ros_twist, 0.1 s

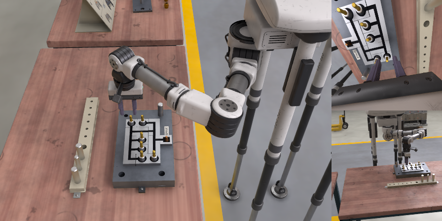R 655 99 986, -1 -1 -100, 100 -4 -1, 33. Base. Camera 582 1038 1895, -4 -71 -70, -100 7 -1

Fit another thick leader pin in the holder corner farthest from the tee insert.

twist: {linear: {x: 0.246, y: 0.151, z: -0.003}, angular: {x: 0.00, y: 0.00, z: 0.00}}
gripper: {position: 0.033}
cmd_vel: {linear: {x: 0.000, y: 0.000}, angular: {z: 0.00}}
